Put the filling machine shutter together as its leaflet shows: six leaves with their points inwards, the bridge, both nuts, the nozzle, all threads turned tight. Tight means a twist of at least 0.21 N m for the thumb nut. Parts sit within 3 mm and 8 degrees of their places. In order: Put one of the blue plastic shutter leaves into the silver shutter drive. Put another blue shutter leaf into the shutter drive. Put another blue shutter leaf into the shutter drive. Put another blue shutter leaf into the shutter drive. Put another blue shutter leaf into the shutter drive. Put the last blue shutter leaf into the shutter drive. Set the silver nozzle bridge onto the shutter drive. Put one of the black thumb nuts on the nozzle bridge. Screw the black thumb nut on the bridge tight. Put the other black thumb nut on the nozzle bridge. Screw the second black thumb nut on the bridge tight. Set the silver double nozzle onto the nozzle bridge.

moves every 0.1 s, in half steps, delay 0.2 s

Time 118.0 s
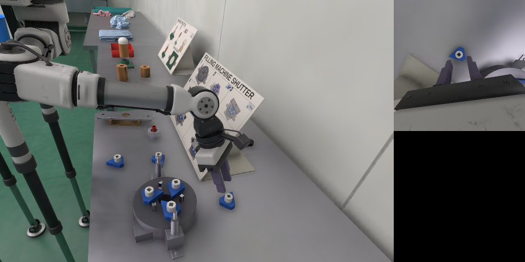C533 R524606352536592484458500409034e414539351

R505514497500504500500
R512528494
R516538493499504502500
R516540493499504502500
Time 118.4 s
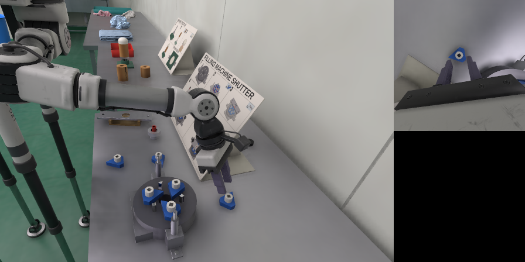C533 R525609352536592483457500410034e416541351

R512532494
R508522496
hold
hold
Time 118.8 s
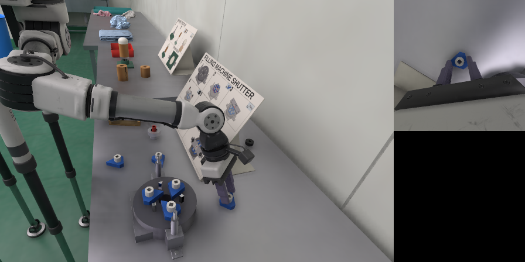C533 R528616351535592482455500411034e419544353

R500500500500500500466
hold
hold
hold
hold
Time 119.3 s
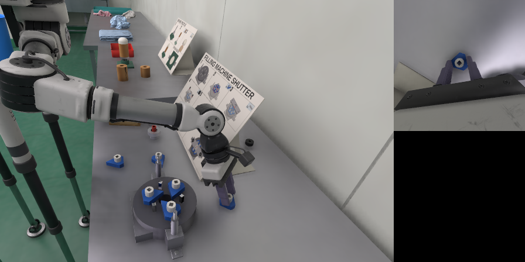C533 R528616351535592482455500411021e419545353

hold
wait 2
R500484500
R500464500500498500500
R501440498500492500500
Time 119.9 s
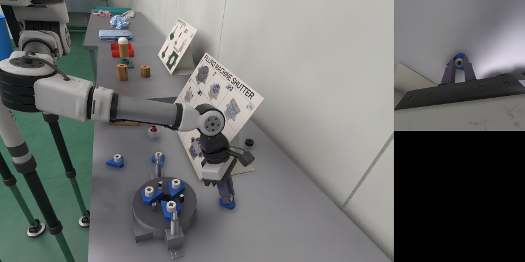C533 R528615351535592482455500411019e419544353

R504424495500484500500
R505418494502478501500
R506420492502476501500
R505436494500480500500
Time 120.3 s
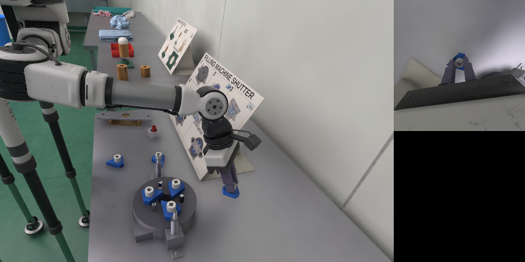C533 R528600350536592486465500406019e418537352

R503458497500486500500
R501480498
R501494498500498500500
hold
